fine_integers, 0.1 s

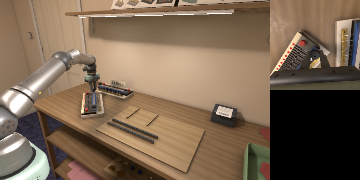R 697 277 874, 0 0 -100, 100 0 0, 25. Base. Camera -74 -625 1343, 77 51 -38, 56 -83 0
69731,27694,87436,-22172,-22243,-61,2530,0,0,0

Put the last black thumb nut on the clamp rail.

69651,27760,87342,-26902,-16223,73,0,-2,-19,0
